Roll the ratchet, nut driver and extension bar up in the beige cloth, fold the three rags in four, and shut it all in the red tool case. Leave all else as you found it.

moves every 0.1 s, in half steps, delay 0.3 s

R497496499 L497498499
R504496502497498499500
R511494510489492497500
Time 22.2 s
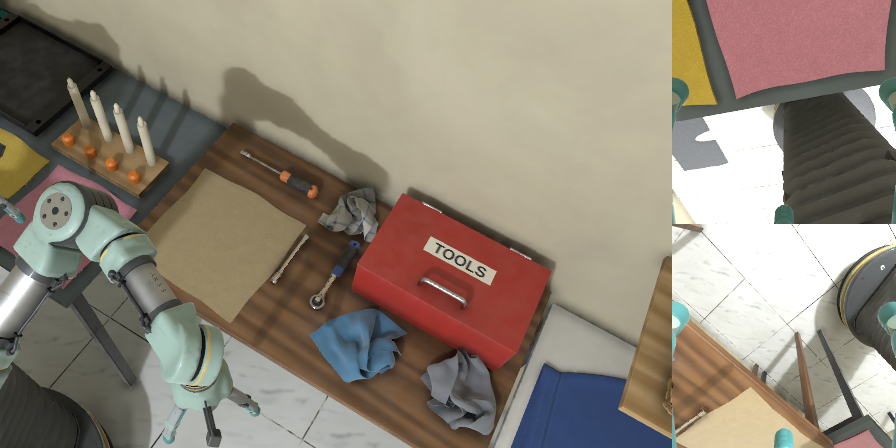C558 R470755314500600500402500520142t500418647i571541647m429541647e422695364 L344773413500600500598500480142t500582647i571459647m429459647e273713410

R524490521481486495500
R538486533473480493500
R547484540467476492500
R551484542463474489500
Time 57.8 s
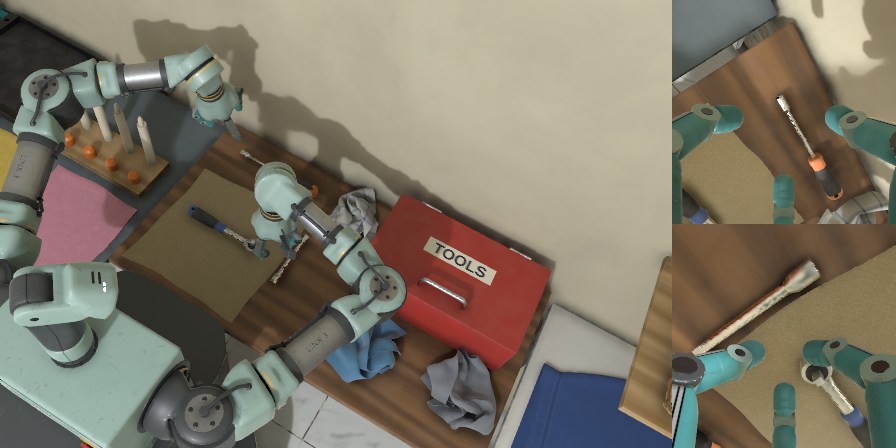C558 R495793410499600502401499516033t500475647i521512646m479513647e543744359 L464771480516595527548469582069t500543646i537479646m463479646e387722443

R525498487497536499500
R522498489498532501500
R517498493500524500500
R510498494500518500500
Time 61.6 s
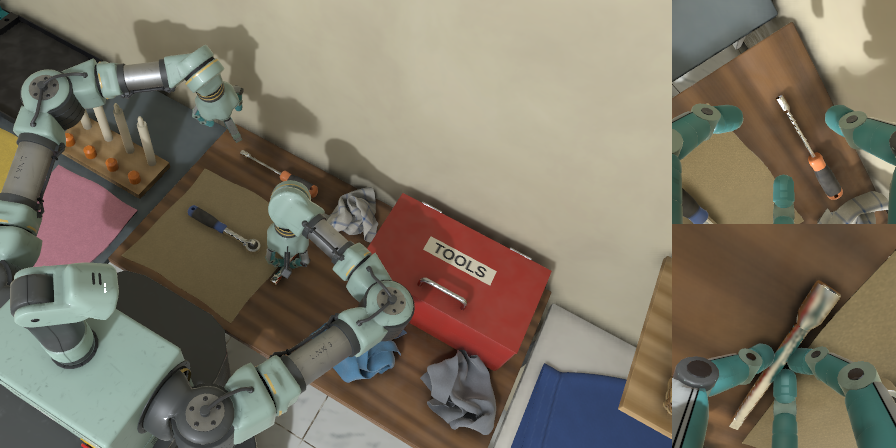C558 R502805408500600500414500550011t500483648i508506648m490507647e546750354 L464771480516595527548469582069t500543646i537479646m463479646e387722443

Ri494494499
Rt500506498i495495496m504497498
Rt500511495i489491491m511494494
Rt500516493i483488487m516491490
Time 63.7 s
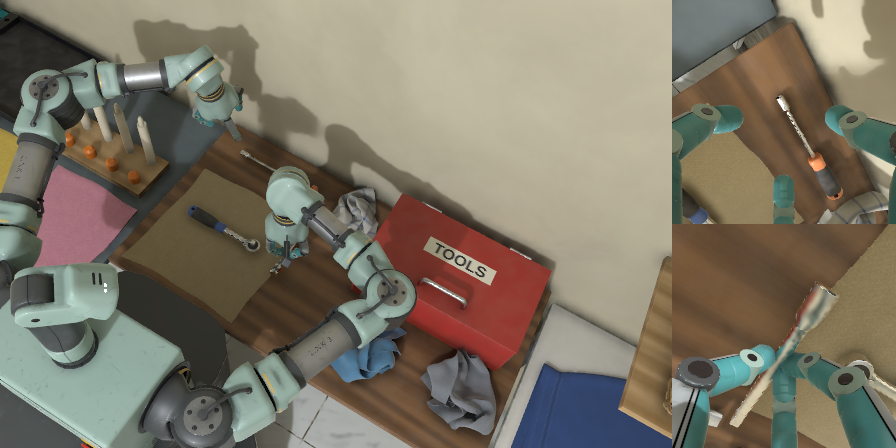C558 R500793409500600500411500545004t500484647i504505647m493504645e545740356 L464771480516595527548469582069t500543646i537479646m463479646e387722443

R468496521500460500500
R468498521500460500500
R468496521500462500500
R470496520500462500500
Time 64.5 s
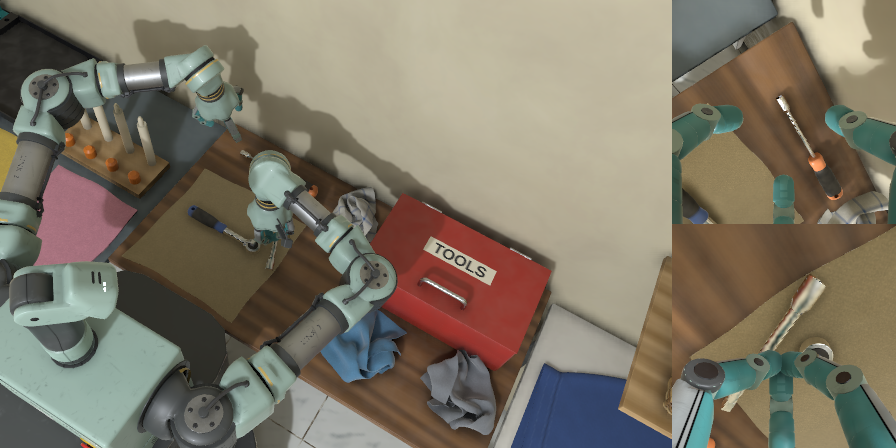C558 R490792416500600499400500502000t500491644i504501646m493501645e536744366 L464772480516595527548469582069t500543646i537479646m463479646e387722443

R470498520503460501500
R470498520501462502500t500504500
R470498520500462500500t500506500m504499499
R474496515500470500500t500502499i496498498m505498498e469516523
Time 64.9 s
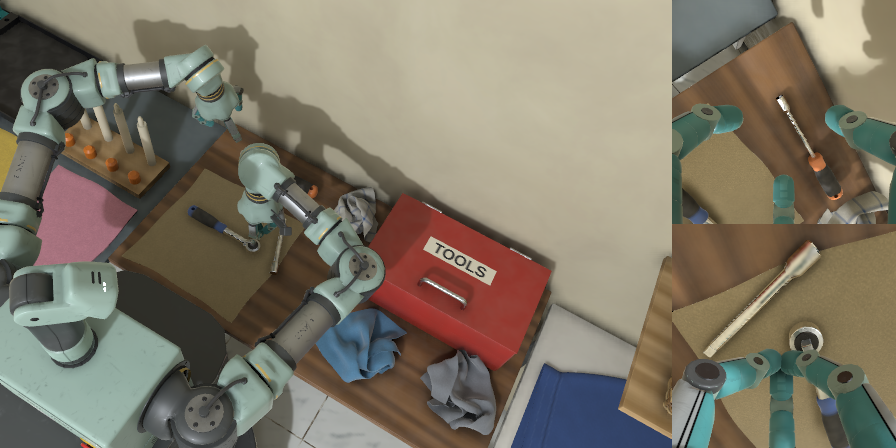C558 R485793420501600499402501478001t500490647i506503647m492503647e531746370 L464771480516595527548469582069t500543646i537479646m463479646e387722443

Rt500504498i493496497m508496496e480516514
Rt500504497i493495496
R501498497
hold
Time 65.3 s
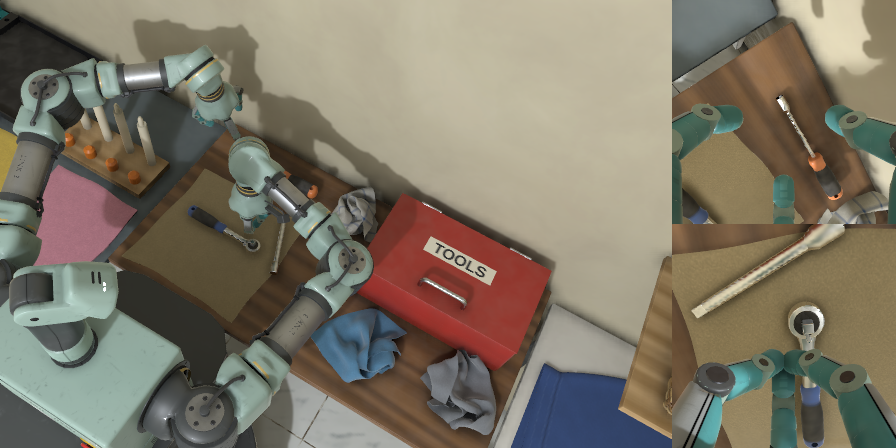C558 R480792424500600499409500458000t500491647i506504648m493503648e526748374 L464771480516595527548469582069t500543646i537479646m463479646e387722443

R502498496t500503498i495497497m506498496
R504500495500504500500t500496499i503502498m498502498
R508500493500508500500t500486500i513508499m487508499
R514502489500516500500t500486500i517510500m484510500
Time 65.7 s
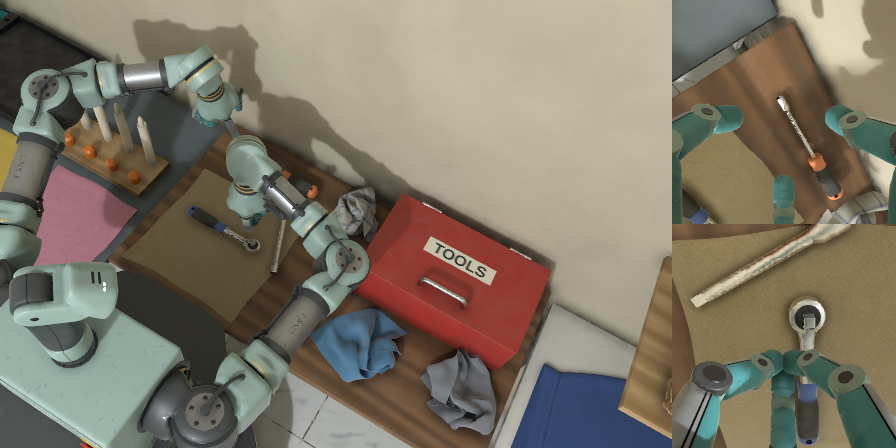C558 R480792424500600500410500457000t500492647i506503648m493503648e526749374 L464771480516595527548469582069t500543646i537479646m463479646e387722443

R521504488500522500500t500487500i514508500m487508500
R528508484500526500500i507504500
R529510483500530500500t500497500
R531510482500530500500
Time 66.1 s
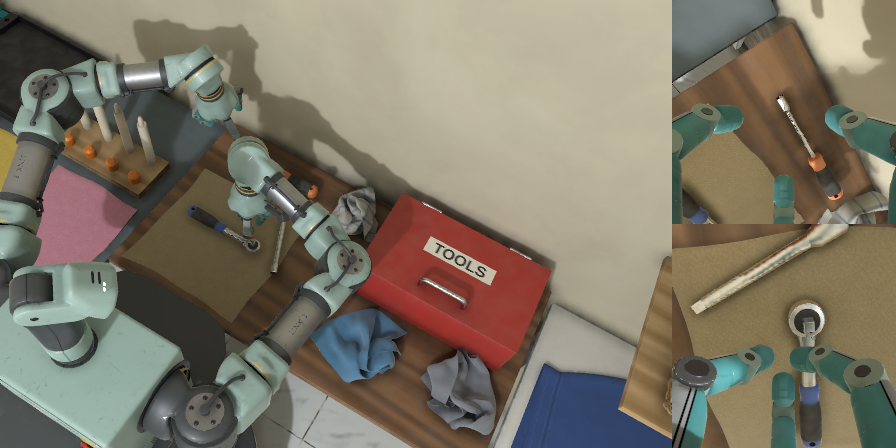C558 R481793423500600500407500462026t500479647i518510647m482510647e528749372 L463771480516595527548469582069t500543646i537479646m463479646e387722443

R528508481500532500500
R530508480500532500500
R530508480502532499500
R531510482502530499500
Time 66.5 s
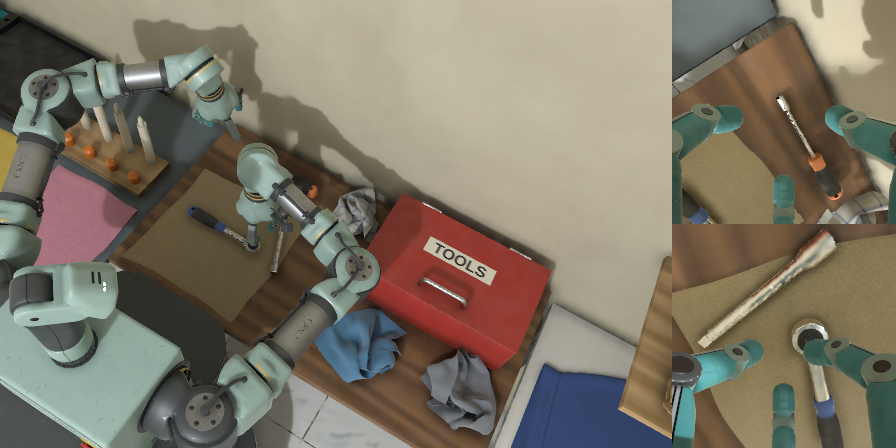C558 R486795421500600500402500479035t500474646i522513646m478513646e533749369 L464771480516595527548469582069t500543646i537479646m463479646e387722443

R529508483500530500500
R526508485500528500500
R522506487500522500500e512512486
R514504489500516500500
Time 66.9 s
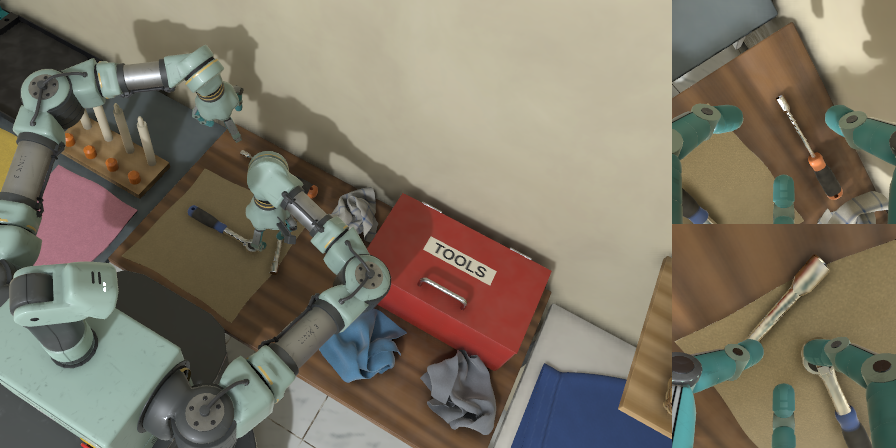C558 R492797418500600500400500498035t500474646i522513646m478513646e537748364 L464771480516595527548469582069t500543646i537479646m463479646e387722443

R509500492500510500500
hold
hold
hold
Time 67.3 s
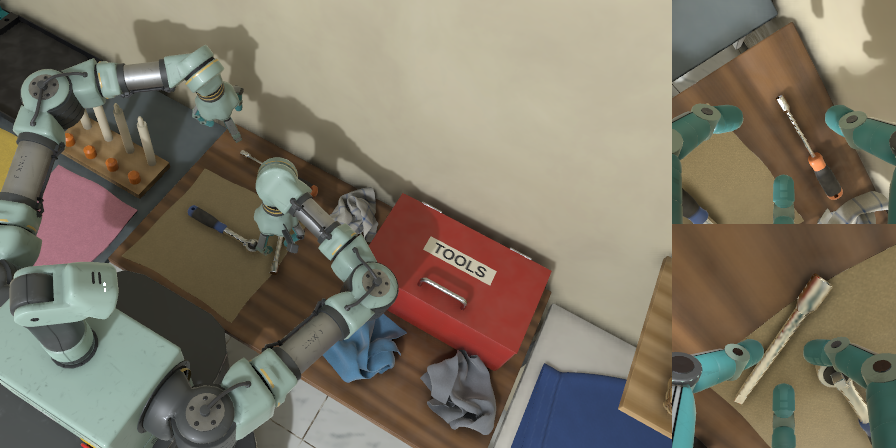C558 R495799416500600500401500511035t500474646i522513646m478513646e540749362 L464772480516595527548469582069t500543646i537479646m463479646e387722443

R499502498
R499504498
R499510498
R501514497
R501520497
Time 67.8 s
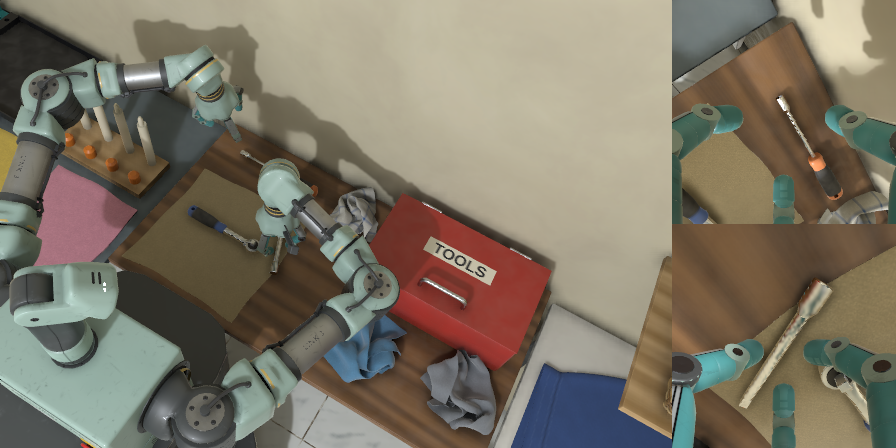C558 R496799416500600500401500512035t500474646i522513646m478513646e540750362 L464771480516595527548469582069t500543646i537479646m463479646e387722443

R499524498
R499524498
R499520498
R499514498
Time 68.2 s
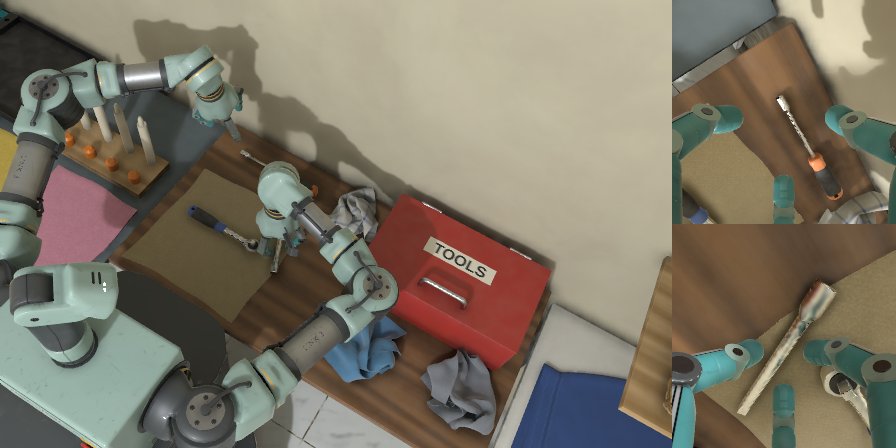C558 R496802416500600500401500512035t500474646i522513646m478513646e540752361 L464771480516595527548469582069t500543646i537479646m463479646e387722443

R499508498
R499504498
hold
hold
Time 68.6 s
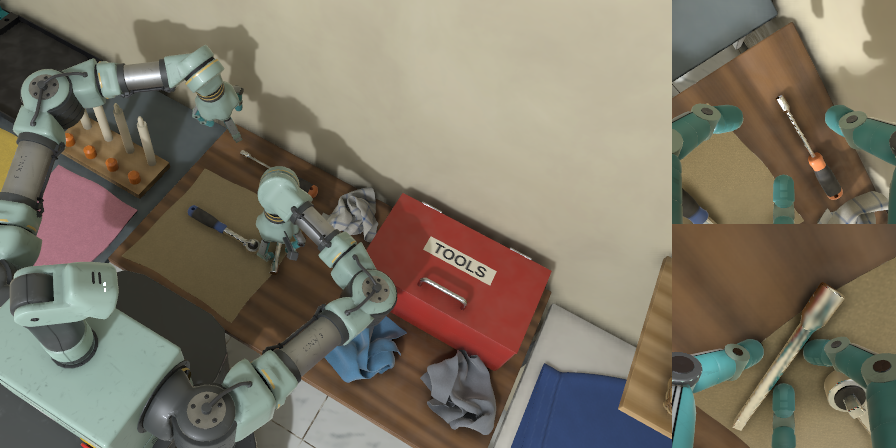C558 R496806416500600500401500512035t500474646i522513646m478513646e539755361 L464771480516595527548469582069t500543646i537479646m463479646e387722443

R501500497i501501501m499501501
R501498497
hold
Ri501501501m499501501
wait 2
Rt500508502i496498500m504498500
Rt500514497
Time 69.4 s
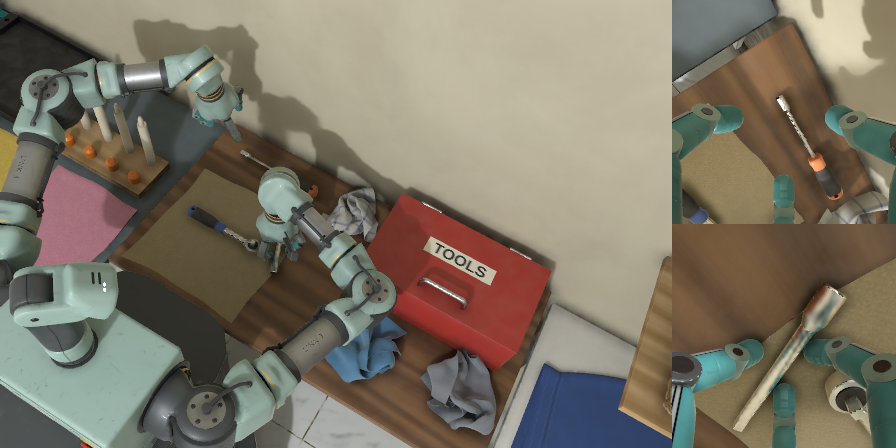C558 R496805416500600500401500512036t500474647i522513647m478513647e539755361 L464771480516595527548469582069t500543646i537479646m463479646e387722443

Rt500516496
Rt500517493
Rt500515494i498499500m501499500
Rt500514495i497497500m501497500
Rt500513495i497494499m502494499
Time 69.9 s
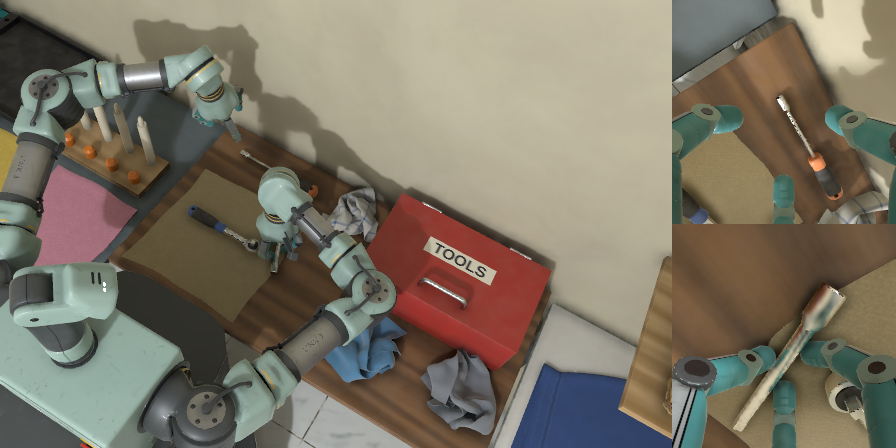C558 R496805416500600500401500512022t500488644i519512647m481512647e539755361 L464771480516595527548469582069t500543646i537479646m463479646e387722443

Rt500513495i496490498m503491498
Rt500515493i496487496m503487496
Ri495485495m504485496
hold
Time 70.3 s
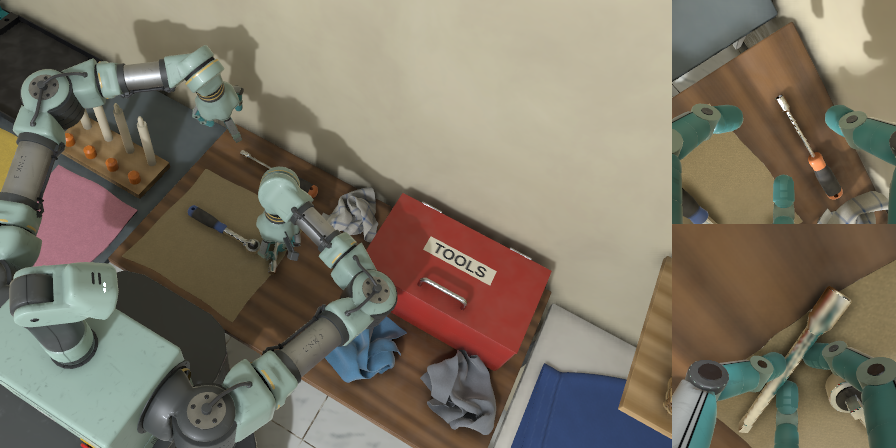C558 R496805416500600500401500512020t500493644i519514648m481514648e540754361 L464771480516595527548469582069t500543646i537479646m463479646e387722443

hold
R498500497
R498496497
R499490498
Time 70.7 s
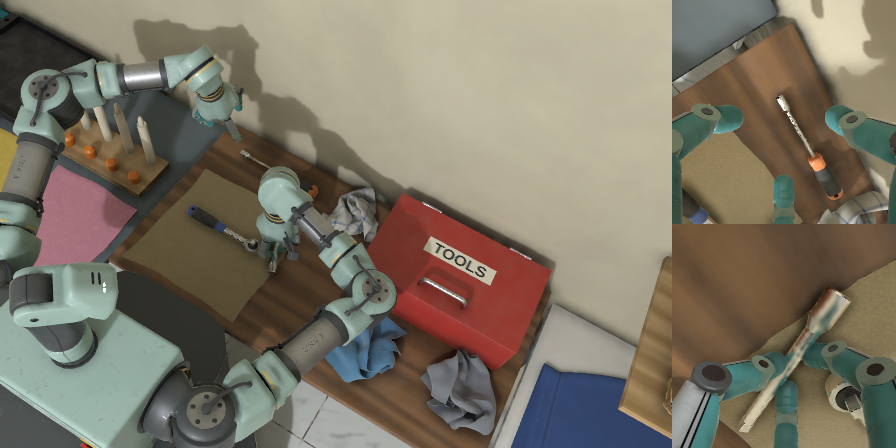C558 R496805416500600500401500512019t500493646i519513647m481513647e539754361 L464771480516595527548469582069t500543646i537479646m463479646e387722443

R499484498
R501478497
R501478497
R501474497
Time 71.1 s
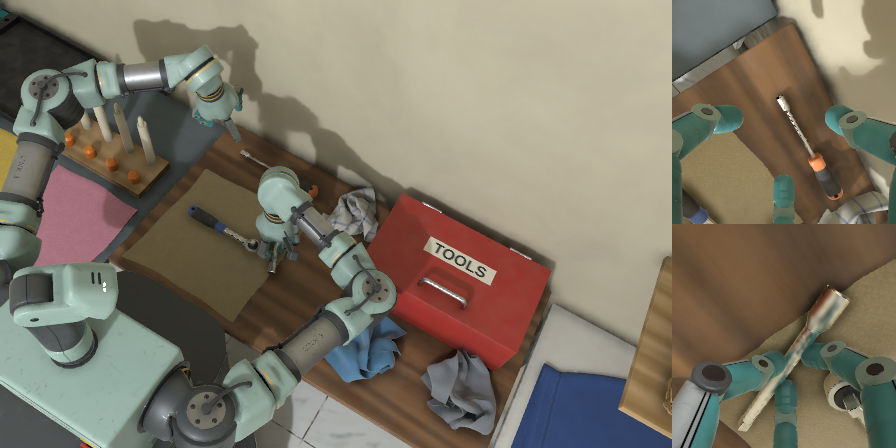C558 R496804416500600500401500512016t500494645i517511647m482511647e540753361 L464772480516595527548469582069t500543646i537479646m463479646e387722443

R499478498i503508503m498508502
R499482498
R499486498
hold
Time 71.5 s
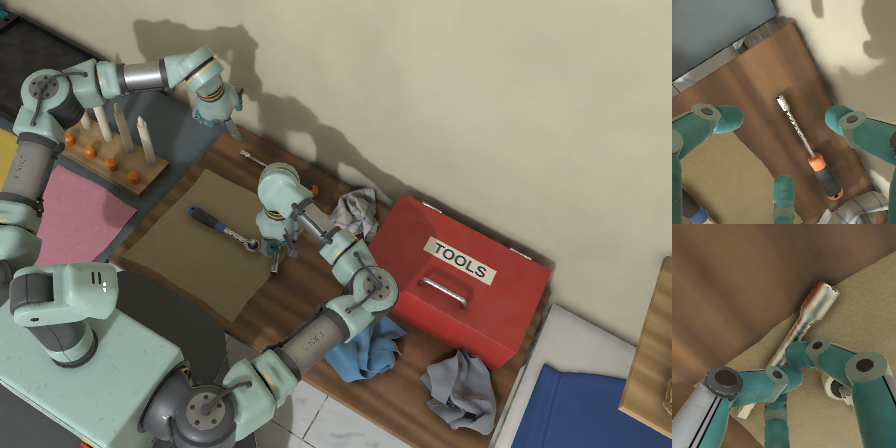C558 R496801416500600500401500512009t500508638i514500643m484500644e540750362 L464771480516595527548469582069t500543646i537479646m463479646e387722443

hold
hold
hold
Rt500491506i508504503m492505503
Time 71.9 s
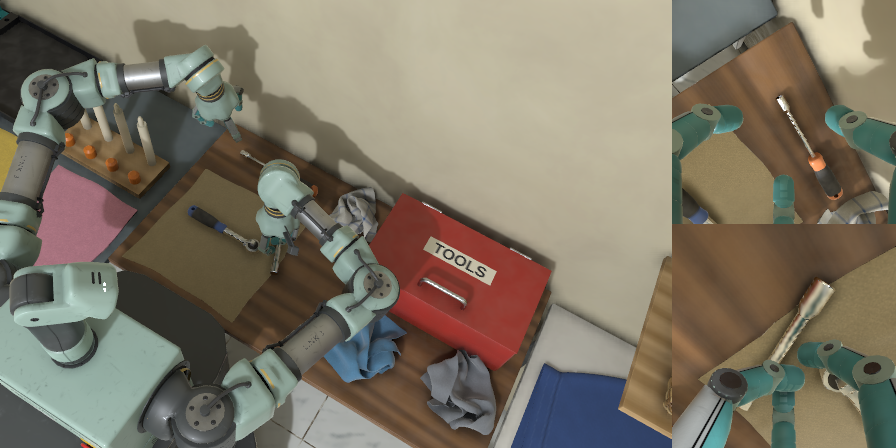C558 R496799416500600500401500512017t500508637i518510647m482510647e540749362 L464771480516595527548469582069t500543646i537479646m463479646e387722443

Rt500463515i525514505m475514505
Rt500434514i540523502m459524502
Rt500428504i543525497m457525497
Rt500452497i531518495m469518495
Rt500472493i516510495
hold
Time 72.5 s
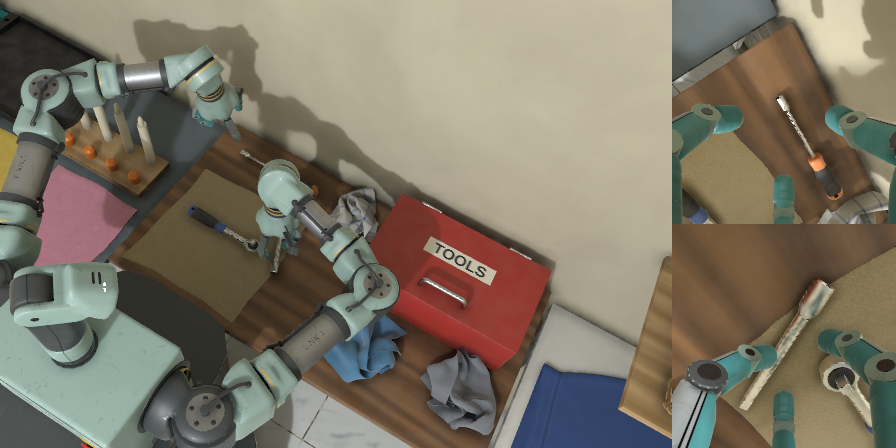C558 R496799416500600500401500512085t500459654i548527652m452528652e540749362 L464771480516595527548469582069t500543646i537479646m463479646e387722443

hold
Rm500500499
Rt500510500i494496500m506496499
Rt500514500i490494500m510494499
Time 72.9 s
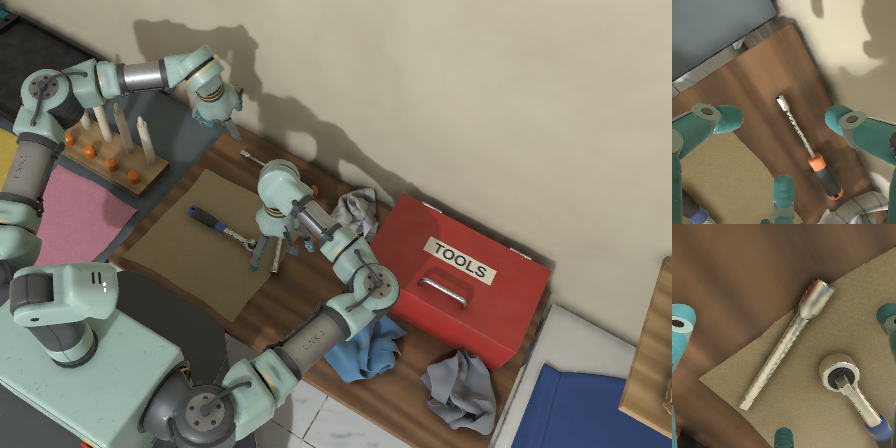C558 R496799416500600500401500512142t500419647i570541647m429541647e540749362 L464771480516595527548469582069t500543646i537479646m463479646e387722443

Ri490494500m509495500
Rt500507500i491495500m510495500
Rt500505500i490494500m510494500
Rt500504500i490494500m510495500
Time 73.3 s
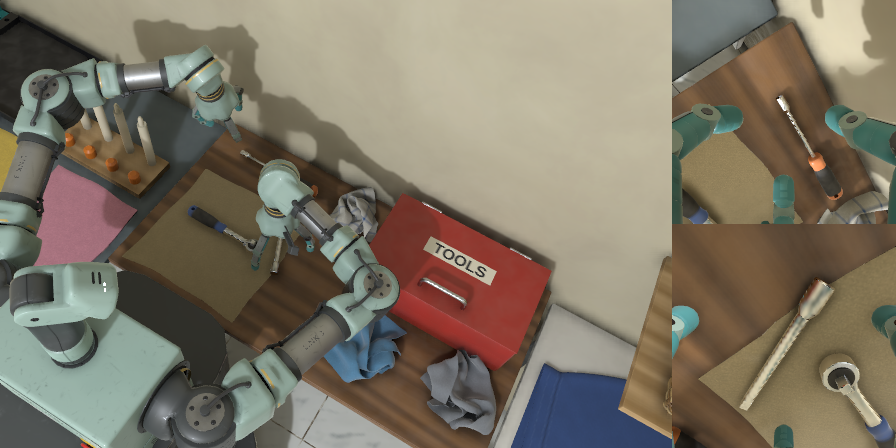C558 R496799416500600500401500512127t500430647i563536647m437536647e540749362 L464771480516595527548469582069t500543646i537479646m463479646e387722443

Rt500505500i490494500m510494500
Rt500506500i490494500m510494500
Rt500508500i490494500m510494500
Rt500508500i490494498m510494498
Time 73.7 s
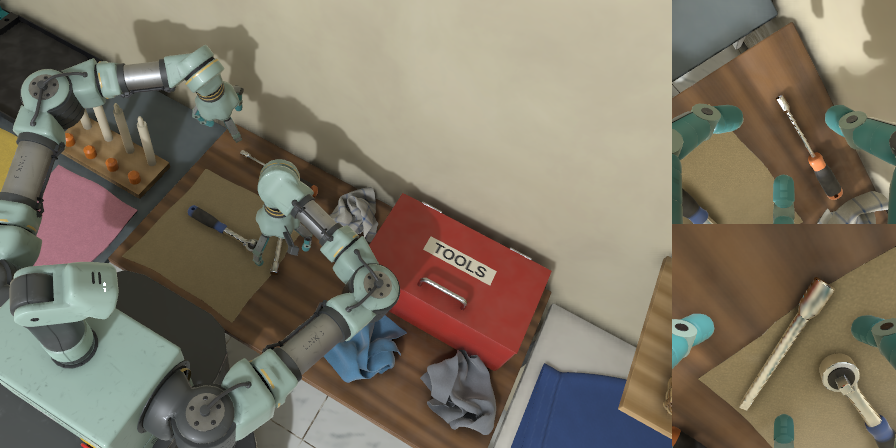C558 R496799416500600500401500512105t500437647i551529647m449530647e540749362 L464771480516595527548469582069t500543646i537479646m463479646e387722443

Rt500509499i490494493m510494493
Rt500508500i490494490m510494490
Rt500508500i489494488m511494488
Rt500512493i490494492m510494492
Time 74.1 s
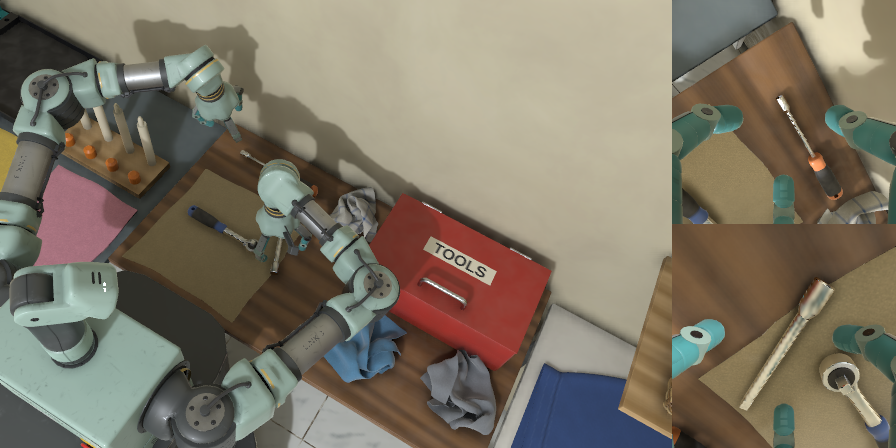C558 R496799416500600500401500512080t500446647i539522646m461522646e540749362 L464771480516595527548469582069t500543646i537479646m463479646e387722443

Rt500512490i491495496m510495496
Rt500511488i492495499m508495499
Rt500511492i495497500m505497500
Rt500509496i496498500m504497500
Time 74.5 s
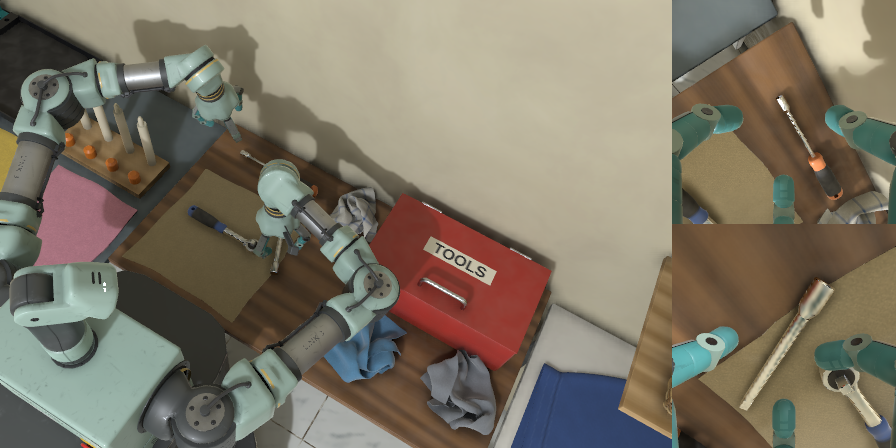C558 R496799416500600500401500512050t500459643i525515633m474515633e540749362 L464771480516595527548469582069t500543646i537479646m463479646e387722443

Rt500507499
Rt500505500
Rt500505500
Rt500504499i499499499m501500499
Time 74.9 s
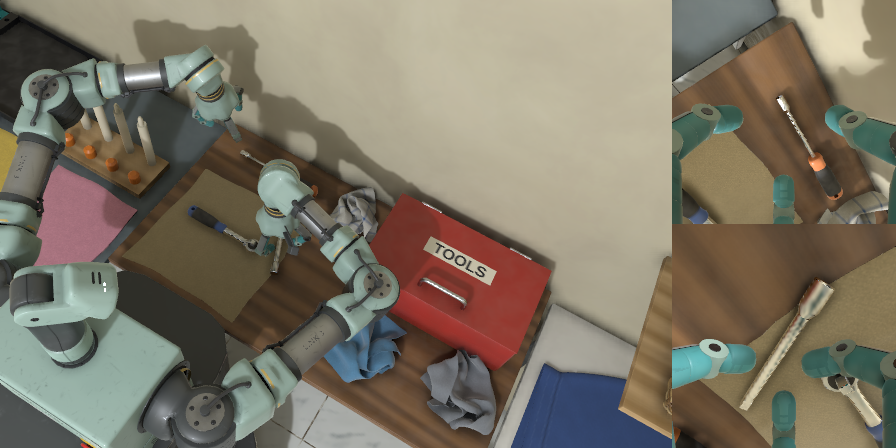C558 R496799416500600500401500512031t500472633i519511633m481511633e540749362 L464771480516595527548469582069t500543646i537479646m463479646e387722443

Rt500504498i496498498m504498498
Rt500501499i499499499m501500499
Rt500502499i497498498m503498498
R499498498t500501501i501501501m498501501
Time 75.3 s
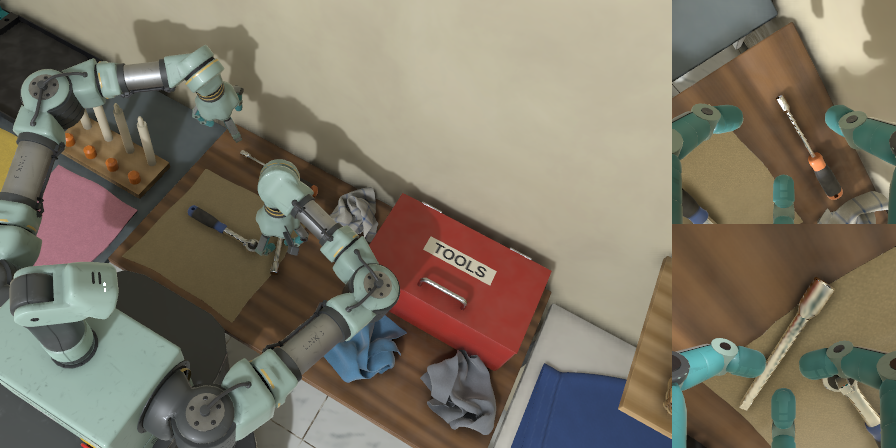C558 R496799416500600500401500512025t500478633i518510632m483510632e540749362 L464771480516595527548469582069t500543646i537479646m463479646e387722443

hold
hold
R499500498
Ri501500500
hold
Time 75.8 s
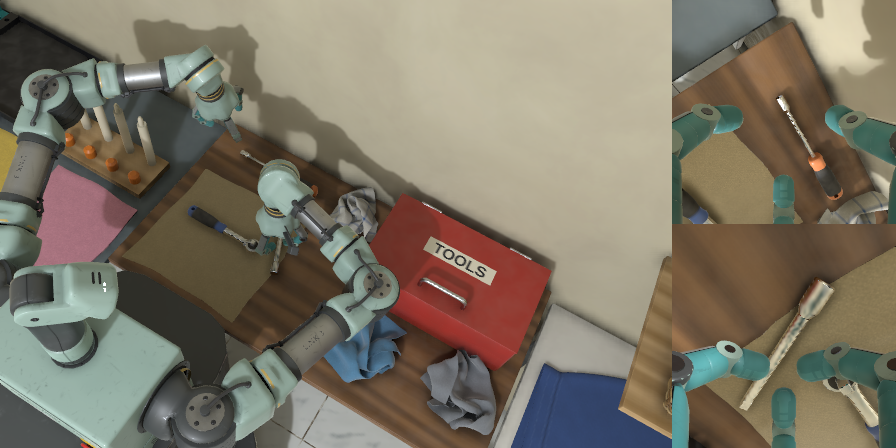C558 R496799416500600500401500512023t500480633i516510632m483510632e540749362 L464771480516595527548469582069t500543646i537479646m463479646e387722443

hold
hold
R501498497
R501500497
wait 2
R499498498
